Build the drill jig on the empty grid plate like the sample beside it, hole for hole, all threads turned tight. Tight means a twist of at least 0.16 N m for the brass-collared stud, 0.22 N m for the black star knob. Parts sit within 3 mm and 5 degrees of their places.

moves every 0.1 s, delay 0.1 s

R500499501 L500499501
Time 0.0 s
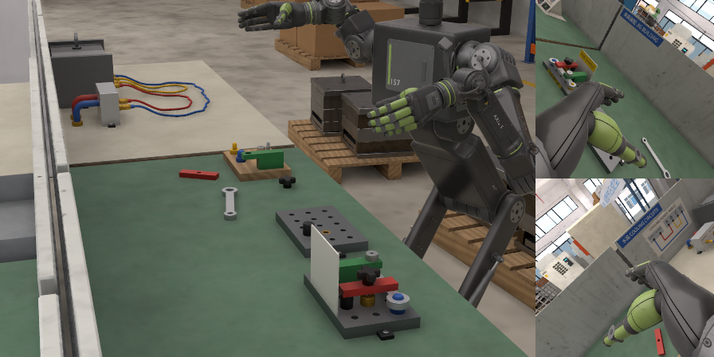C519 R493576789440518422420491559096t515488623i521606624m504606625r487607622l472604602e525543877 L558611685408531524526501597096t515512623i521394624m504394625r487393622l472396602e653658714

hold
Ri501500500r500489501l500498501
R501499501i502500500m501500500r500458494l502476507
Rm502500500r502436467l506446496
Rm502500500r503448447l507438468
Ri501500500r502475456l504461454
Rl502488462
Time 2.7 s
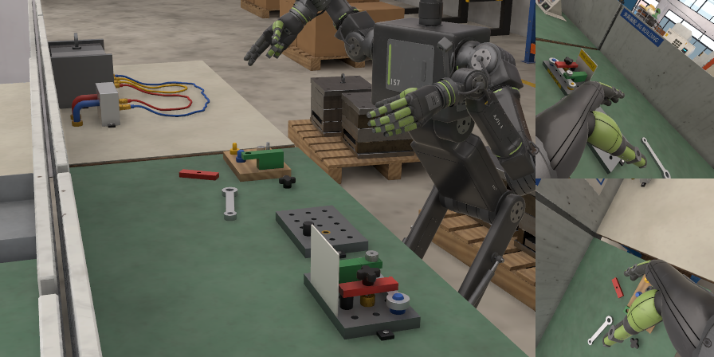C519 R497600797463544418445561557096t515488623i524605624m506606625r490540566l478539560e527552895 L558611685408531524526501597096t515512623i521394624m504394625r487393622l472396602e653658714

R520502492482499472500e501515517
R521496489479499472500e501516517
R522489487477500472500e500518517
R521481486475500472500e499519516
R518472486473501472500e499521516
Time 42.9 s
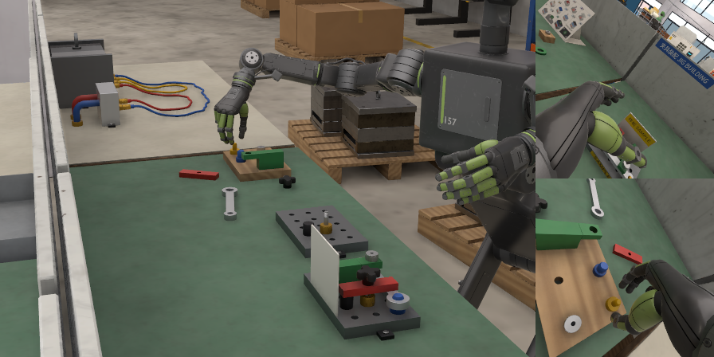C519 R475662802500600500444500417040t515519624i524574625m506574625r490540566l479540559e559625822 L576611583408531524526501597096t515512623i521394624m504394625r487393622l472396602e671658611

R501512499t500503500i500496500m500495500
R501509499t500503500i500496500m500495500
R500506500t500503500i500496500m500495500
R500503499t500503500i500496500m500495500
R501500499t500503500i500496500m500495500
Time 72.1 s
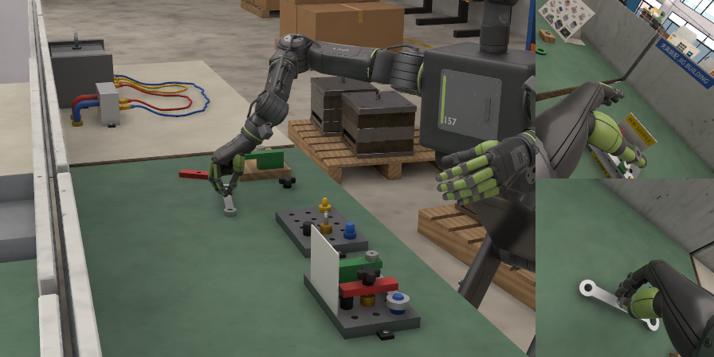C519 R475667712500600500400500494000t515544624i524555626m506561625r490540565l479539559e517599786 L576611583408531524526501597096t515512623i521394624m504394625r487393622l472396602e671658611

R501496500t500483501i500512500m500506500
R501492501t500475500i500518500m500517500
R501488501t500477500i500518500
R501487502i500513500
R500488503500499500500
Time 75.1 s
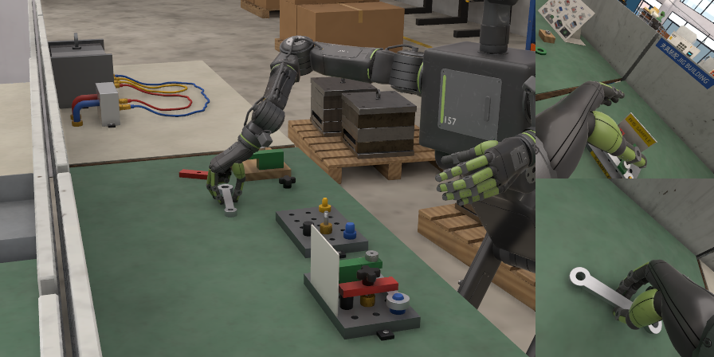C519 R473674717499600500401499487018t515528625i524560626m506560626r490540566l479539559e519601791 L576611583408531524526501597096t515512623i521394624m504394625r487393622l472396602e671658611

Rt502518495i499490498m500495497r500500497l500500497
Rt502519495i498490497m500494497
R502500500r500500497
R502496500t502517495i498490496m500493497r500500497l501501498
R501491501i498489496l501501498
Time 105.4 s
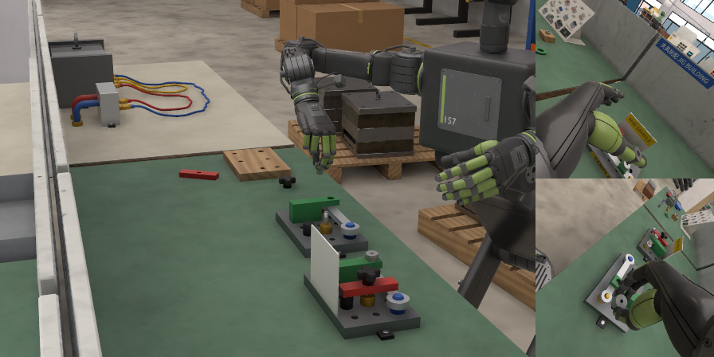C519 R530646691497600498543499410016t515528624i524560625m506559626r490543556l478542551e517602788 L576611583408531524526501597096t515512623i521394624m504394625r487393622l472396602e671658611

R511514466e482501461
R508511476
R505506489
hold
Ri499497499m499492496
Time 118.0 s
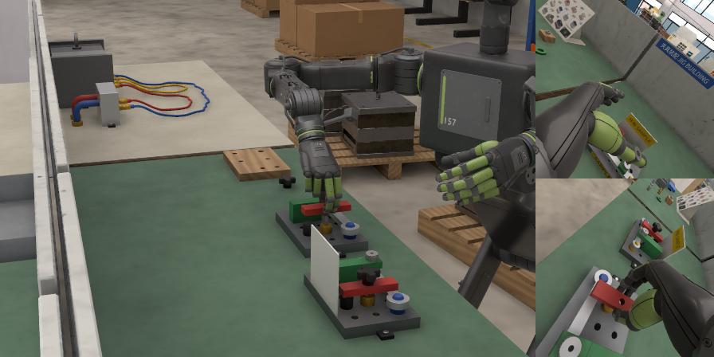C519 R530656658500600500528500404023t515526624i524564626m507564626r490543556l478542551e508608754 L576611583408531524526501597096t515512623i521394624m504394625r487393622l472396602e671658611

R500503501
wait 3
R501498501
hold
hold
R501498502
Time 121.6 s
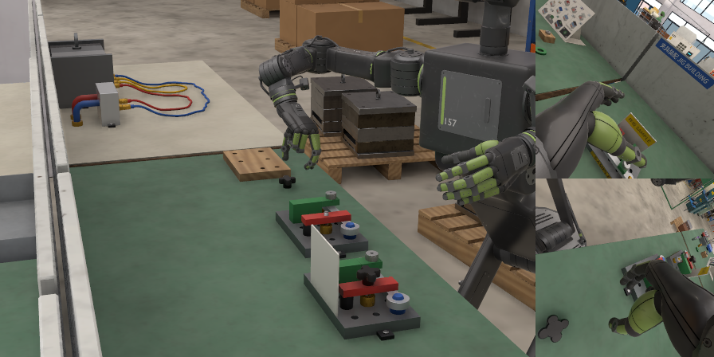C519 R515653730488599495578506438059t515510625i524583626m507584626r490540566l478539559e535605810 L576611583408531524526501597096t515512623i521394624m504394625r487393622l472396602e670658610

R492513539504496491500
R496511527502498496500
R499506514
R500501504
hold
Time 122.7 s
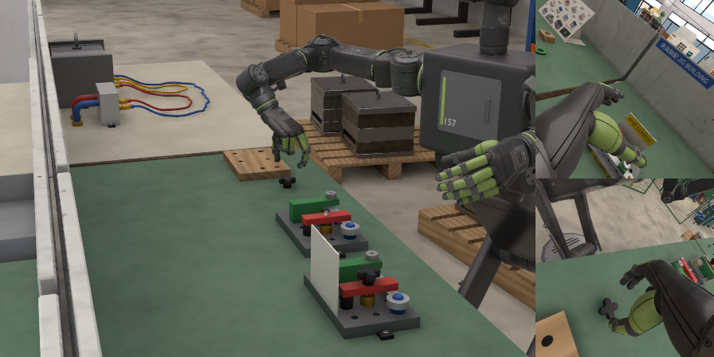C519 R512659745500600500581500441059t515510625i524583626m507584626r490540566l478539559e537604813 L576611583408531524526501597096t515512623i521394624m504394625r487393622l472396602e670658610

hold
hold
hold
R501509499t500505500i500495500m500495500
R500518499500501500500
R499521499i500495500m500495500
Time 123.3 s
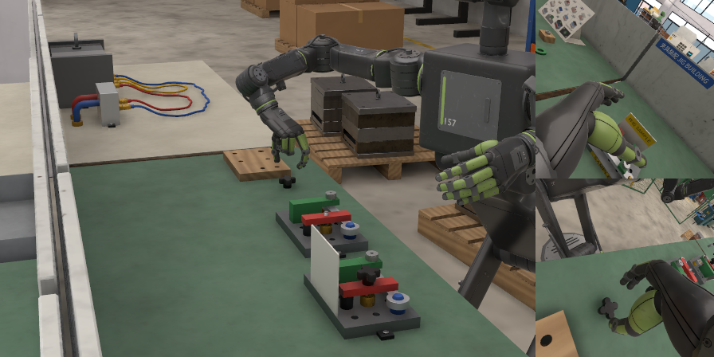C519 R512660745500600500581500441057t515511625i524582626m507583626r490540566l478539559e537604812 L576611583408531524526501597096t515512623i521394624m504394625r487393622l472396602e670658610

R499518499t500504500i500495500m500494500
R500516500t500504500i500494500m500494500
R501513500t500504500i500494500m500494500
R501510500t500504500i500494500m500494500
R501507500t500504500i500494500m500494500
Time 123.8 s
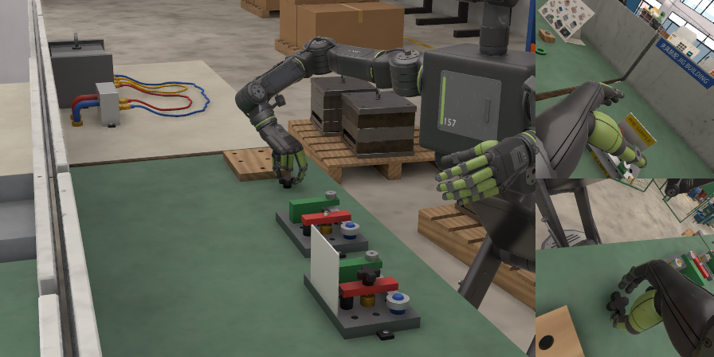C519 R511671745500600500580500441040t515518625i524572626m507573626r490540566l478539559e535605811 L576611583408531524526501597096t515512623i521394624m504394625r487393622l472396602e670658610

Rt500505500i500494500m500494500
Rt500505500i500494500m500494500
Rt500505500i500494500m500494500
Rt500502499i500498499m500498499
Rt501507498i499497498m499497498r500500499
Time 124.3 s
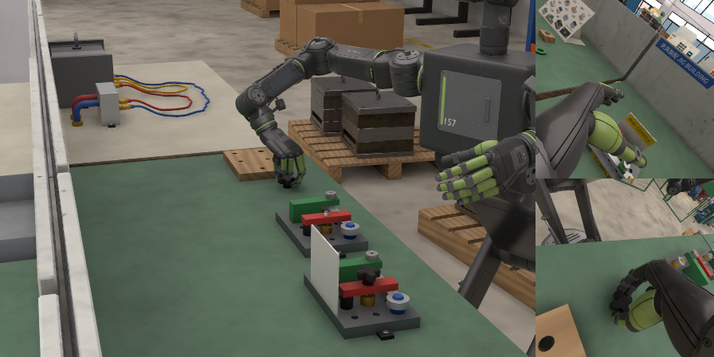C519 R511672745500600500580500441029t515521625i524565626m507566626r490540566l478539559e535605811 L576611583408531524526501597096t515512623i521394624m504394625r487393622l472396602e670658610

Rt501513497i499496498m499496497r500500497l501500497
Rt501514497i499495499m499495498
Rr500500497
R501495499t501512498i499494499m500494498r500500497l501501498
R501490499l501501498
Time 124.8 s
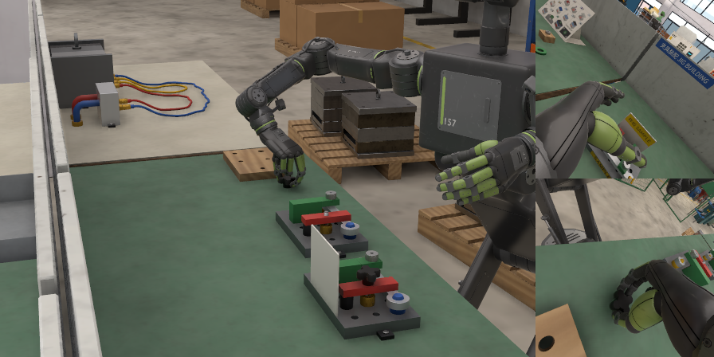C519 R511672745500600500580500441028t515523624i524565625m506566625r490540562l479539556e535605811 L576611583408531524526501597096t515512623i521394624m504394625r487393622l472396602e670658610

R501483500r500500497l500500498
R501480500r500500497l500500498
R501486500
R501494500r500501498l500501498
hold
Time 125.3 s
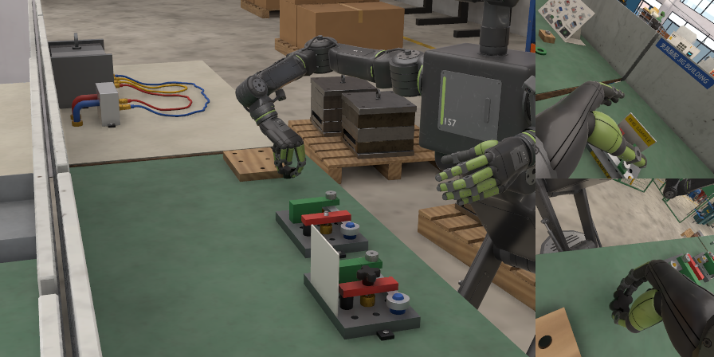C519 R511665745500600500580500441028t515523624i524565626m506566625r491540558l479540553e536605812 L576611583408531524526501597096t515512623i521394624m504394625r487393622l472396602e670658610

hold
R501490497r499501499l500501499
R502480493500500502500
R505475483499500507500
R508474474497500513500r500501499
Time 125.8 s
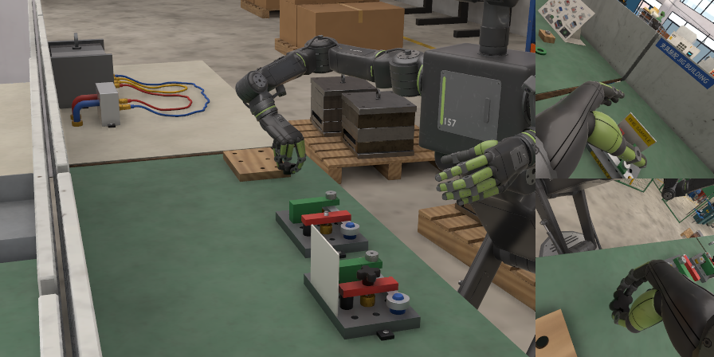C519 R512660743498600500580502441028t515523624i524565626m506566625r490542557l478542552e536604812 L576611583408531524526501597096t515512623i521394624m504394625r487393622l472396602e670658610

R510476466495499516500
R511479461494499516500
R511483455493499513500
R511486451492498508500
R510489449492498503500e474500475
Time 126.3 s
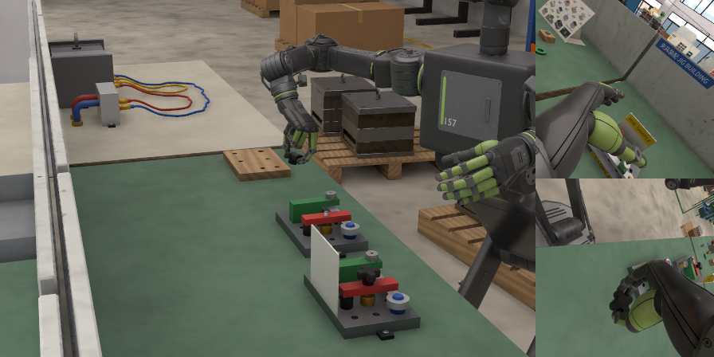C519 R517649722473596489579516441028t515523624i524565626m506566625r490542556l478542551e531605807 L576611583408531524526501597096t515512623i521394624m504394625r487393622l472396602e670658610

R509491449494498499500e471498469 Le502498502
R510493448495498497500e470500463
R510495448496498496500e470502459
R510497448499499493500e471501452
R509499446503499491500e472502444
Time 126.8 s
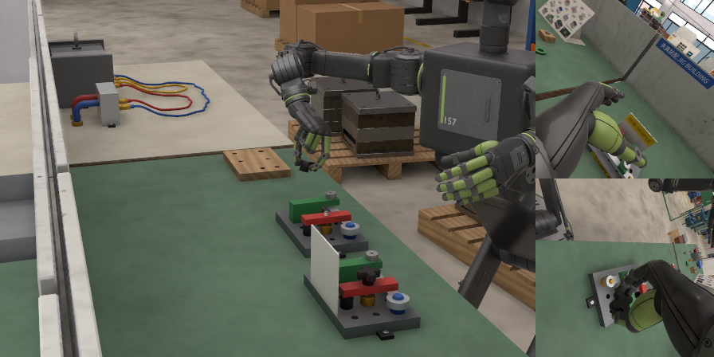C519 R523646694477595480581507442028t515523624i524565626m506566625r490542556l478542551e516605785 L576611583408531524526501597096t515512623i521394624m504394625r487393622l472396602e671658611

R509502446507499489500e475502436
R509505447510499488500e480501431
R508507450511500489500e488503435
R508509455510500491500e494503438
R507509465505500495500
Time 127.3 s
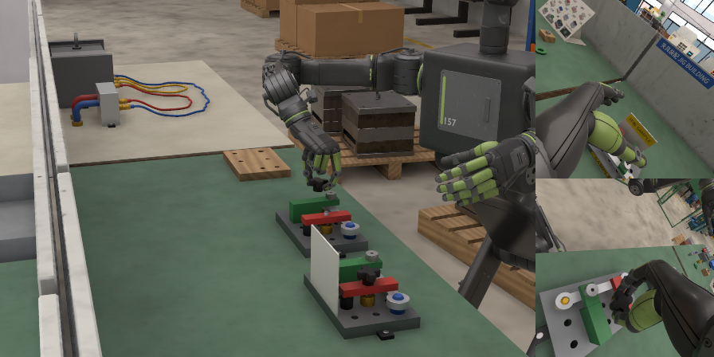C519 R528649666498600496583500444028t515523624i524565626m506566625r490542556l478542551e508606750 L576611583408531524526501597096t515512623i521394624m504394625r487393622l472396602e671658611

R505509477
R503505490500500500500
R501501498
hold
hold
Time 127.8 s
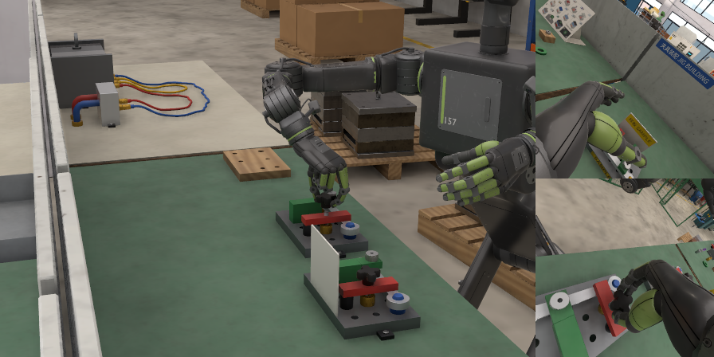C519 R531652657501600500583500444028t515523624i524565626m506566625r490542556l478542551e509607742 L576611583408531524526501597096t515512623i521394624m504394625r487393622l472396602e671658611

hold
hold
R500498502
R500498503t500512497r500501499
hold
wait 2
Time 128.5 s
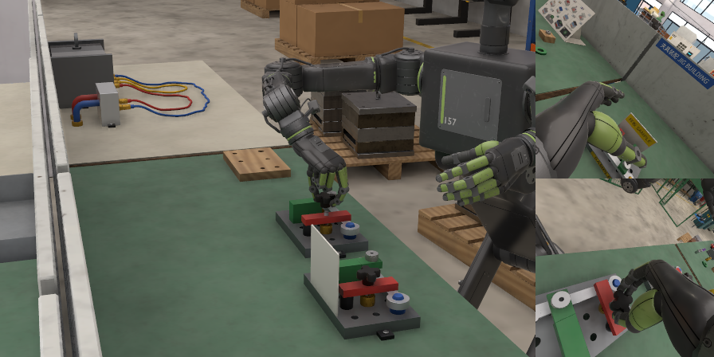C519 R530652658500600500583500444028t514523624i524565626m506566625r490543556l478542551e509607743 L576611583408531524526501597096t515512623i521394624m504394625r487393622l472396602e671658611

R501501501
R502504501
R502505502
R501504502
R500504501
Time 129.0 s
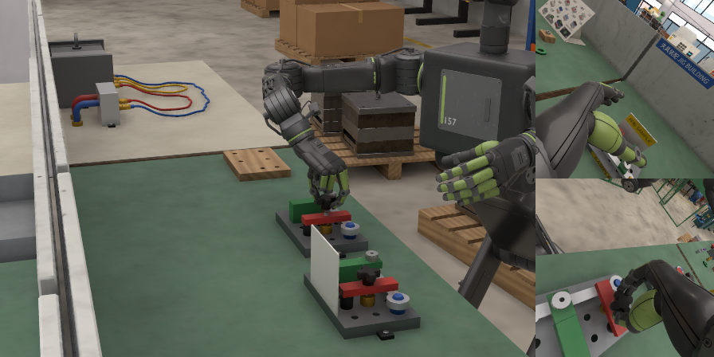C519 R531654658501600500583500444028t514523624i524565626m506566625r490543556l478542551e509608743 L576611583408531524526501597096t515512623i521394624m504394625r487393622l472396602e671658611

R500503501500502500500
R501502501500510500500
R501500501500518501500
R500499501500522501500t502511498
R500498501499524500500e499490516
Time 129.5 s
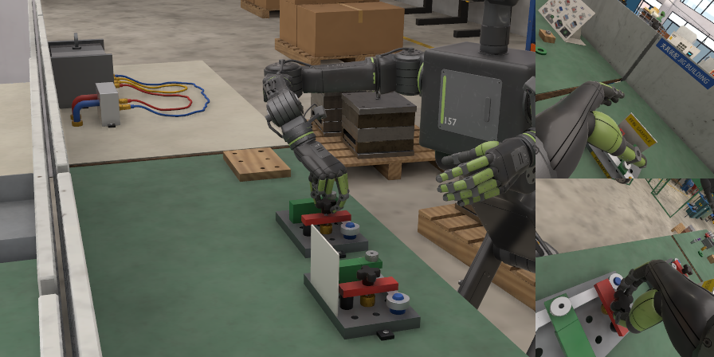C519 R531655658500600500572500430027t513524624i524565626m507567626r490543556l478542551e508608748 L576611583408531524526501597096t515512623i521394624m504394625r487393622l472396602e671658611

R500499501499524500500
R500498501500523500500
R500495502500514500500
R501493502
R501493502t504510498i499493498
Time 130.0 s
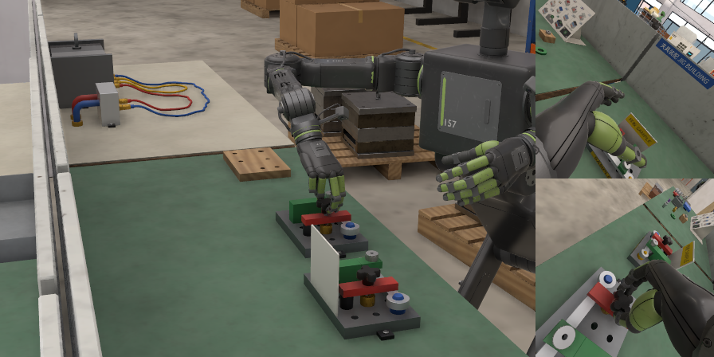C519 R531655658500600500544500410028t513524624i524566626m507567626r490543556l478542551e508604753 L576611583408531524526501597096t515512623i521394624m504394625r487393622l472396602e671658610

hold
hold
R500492503489501495500t502505499i500496499m500496498
R499491504478500490500t499500500i501500500m500499500
R498491505473500488500t500499500i500503500m500503500
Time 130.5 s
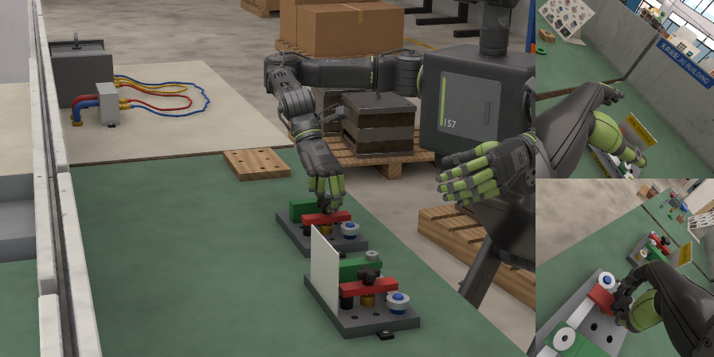C519 R531654657506599490544489411028t513523624i524565626m507567626r490543556l478542551e509609760 L576612582408531524526501597096t515512623i521394624m504394625r487393622l472396602e671658610

R498492504474500489500t500497500i500505500m500505500
R498497502484501493500t501495500i499510500m500510500r500499502l500499501
R499500500494501498500t502494500i500508500m500507500r500497503l500498504
R500500499499500500500t502496500r500498506l500499503
Rt501501500r500499504l501499505
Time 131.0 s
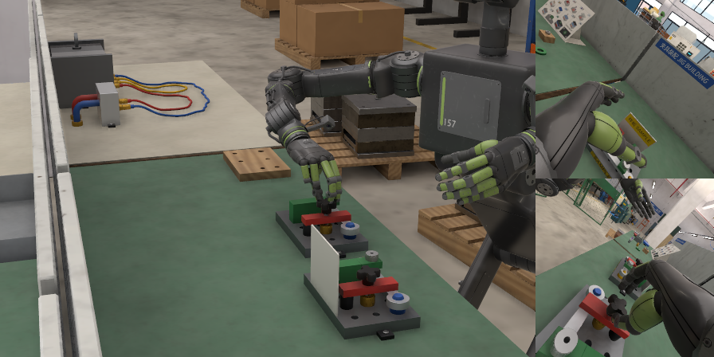C519 R530652658518591462540458419044t514516624i523575626m507576626r490541558l478540554e511617769 L576611583408531524526501597096t515512623i521394624m504394625r487393622l472396602e670658610

Rl501499504
Rr500500502l501499504
R501499501r500500502l500500502
R506499501r500500502l500500502
R515498501r500500502
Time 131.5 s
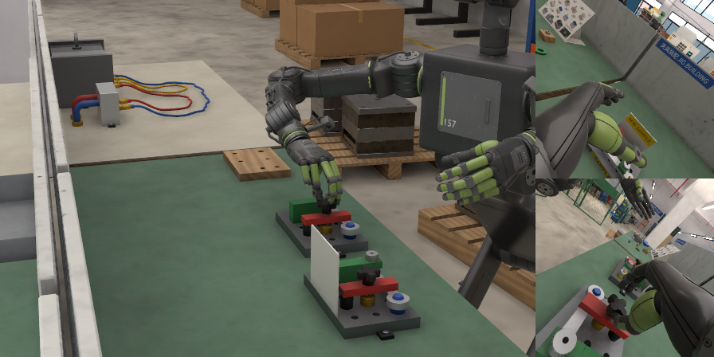C519 R530652657518591462540458419044t514517624i524576626m507576626r490541563l479539559e511617769 L576611583408531524526501597096t515512623i521394624m504394625r487393622l472396602e670658610

R520498497t501501500r500500502
R520499490t503503500r500500502e496493488
R515499483t504505500e495496481
R505499478t503507500e495499478
R494499478t500508500e497504479
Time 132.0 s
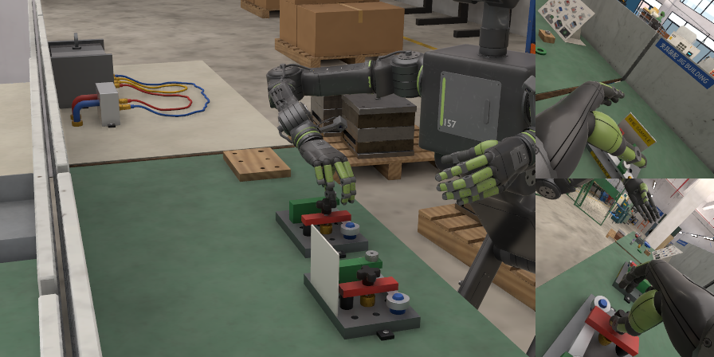C519 R538651655518591462540458419048t516513625i524576626m507576626r490541566l479539560e510615766 L576611583408531524526501597096t515512623i521394624m504394625r487393622l472396602e670659610

R485500483500500500500t497507500e498504484
R479500492t494504500
R477500503t493501500
R480500513t493497500
R487501520t494495500
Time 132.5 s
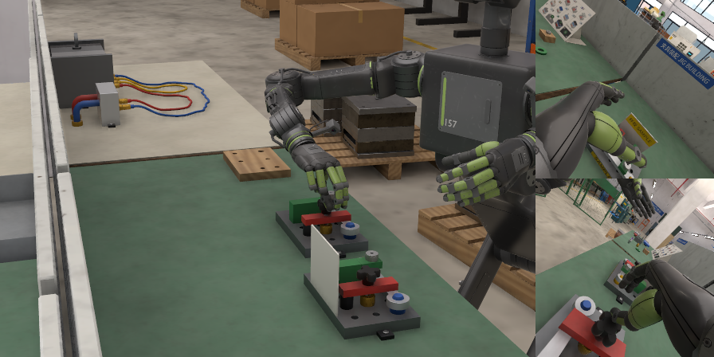C519 R530651648519591462540458418035t517526624i524576626m507576626r490541566l479539560e510617761 L576612583408531524526501597096t515512623i521394624m504394625r487393622l472396602e670658610

R497501523t496493500
R507501523t499491500
R515500517t501491500
R521500509t504493500
R522500499t506495501
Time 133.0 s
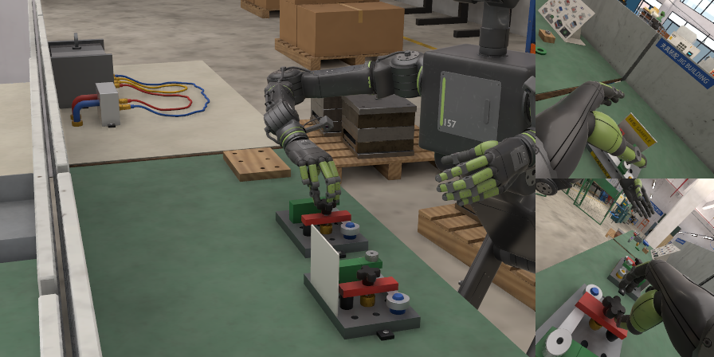C519 R530652657518591462540458419042t509519624i524576626m507576626r490541566l479539560e511617769 L576611583408531524526501597096t515512623i521394624m504394625r487393622l472396602e670658610

R520499489t507499501
R513499482t506502501e495496481
R504499478t505505500
R494499479t502507500
R485500484t498507500
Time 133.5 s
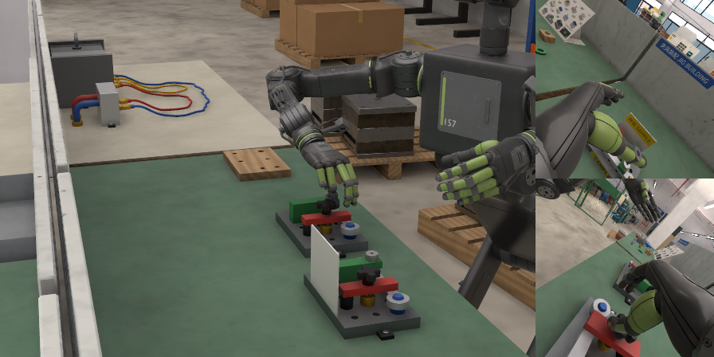C519 R538652651519591463540458418048t521513625i524576626m507576626r490541566l479539560e509616761 L576611583408531524526501597096t515512623i521394624m504394625r487393622l472396602e670658610

R478500493t494506500
R475500502
R479501512t491499500
R485501521t491495500
R495501525t493492500
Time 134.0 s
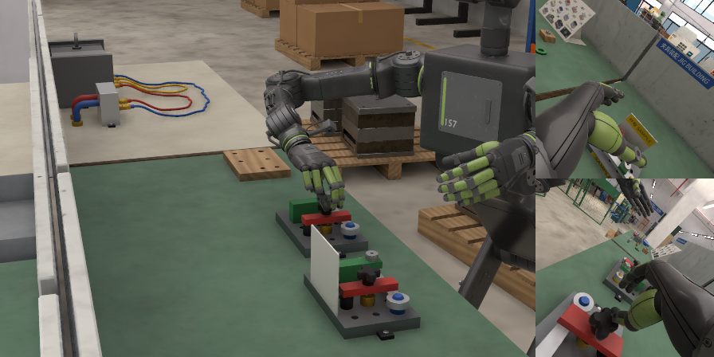C519 R529651649518591462540458418034t516527624i524576626m507576626r490541566l479539560e510618762 L576612582408531524526501597096t515512623i521394624m504394625r487393622l472396602e670658610

R506501524t497490500
R515500517t500491500e503495516
R521500509t503492501
R522499499t505495501
R520500489t507498501
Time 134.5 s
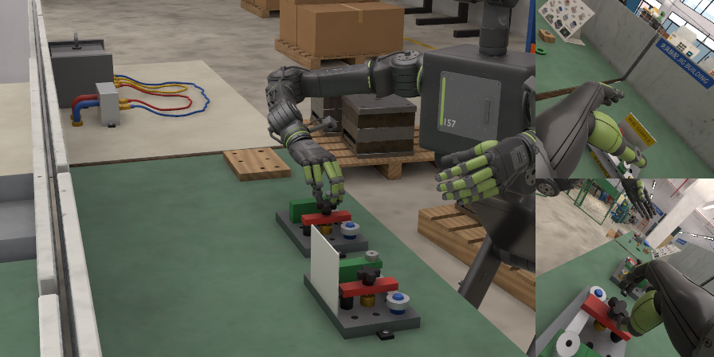C519 R534652658518591462540458418047t509514624i524576626m507576626r490541566l479539560e511617769 L576611583408531524526501597096t515512623i521394624m504394625r487393622l472396602e670658610

R513499482t507502501
R504499478t505505500
R493499479t503508500
R484499484t499508500
R478500492t494508500
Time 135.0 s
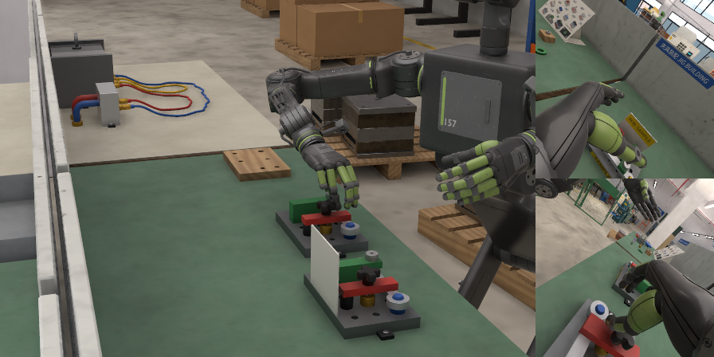C519 R537652649519591463540458418046t524515625i524576626m507576626r490541566l479539560e510618759 L576611583408531524526501597096t515512623i521394624m504394625r487393622l472396602e670658610

R475500502
R478501512t490499500e502502511
R485501520t491495500e503501518
R495501524t492490500e504500522
R506501524t496488501e504497521
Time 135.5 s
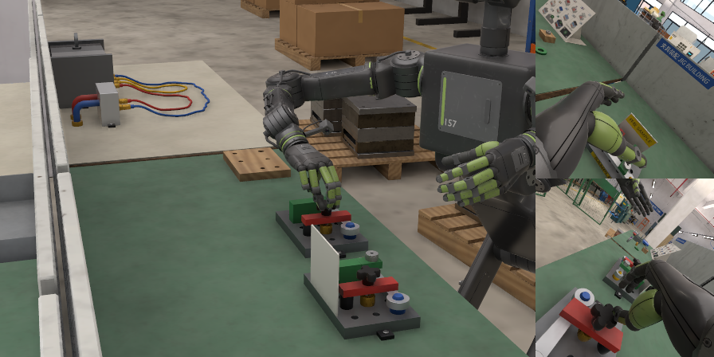C519 R528652652518591462540458418034t512527623i524576626m507576626r490541566l479539560e510618765 L576612583408531524526501597096t515512623i521394624m504394625r487393622l472396602e670658610

R515501518t500488501
R521500509t504491501
R521499499t506495501
R519499490t508499501
R512499482t507502501
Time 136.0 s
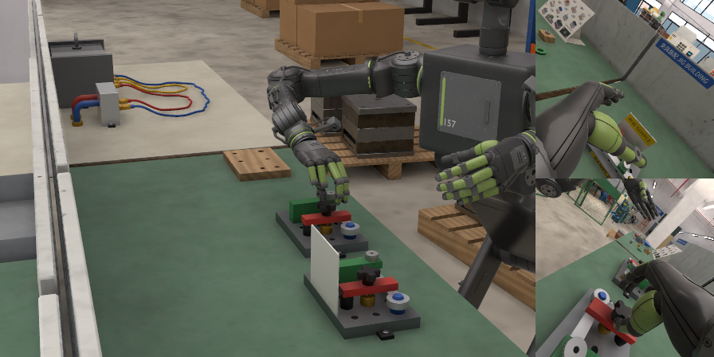C519 R536652657518591462540458418050t510511624i524576626m507576626r490541566l479539560e511617768 L576611583408531524526501597096t515512623i521394624m504394625r487393622l472396602e670658610

R504500478t506505500
R494499479t503508500
R484499484t498509499
R477499492t494508499
R474500501t492504499
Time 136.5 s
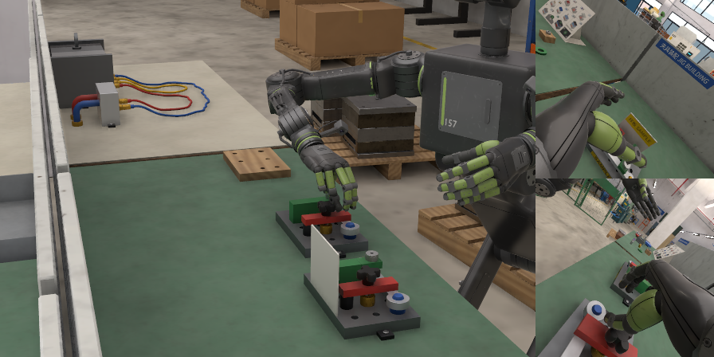C519 R536652648519591463540458418041t524519624i524576626m507576626r490541566l479539560e510618759 L576611583408531524526501597096t515512623i521394624m504394625r487393622l472396602e670658610

R478500512t491499500
R485501520t490496501e503501517
R495502524t492492501e504499522
R505502524t495489501e504497521
R510501518502495502500t500489501
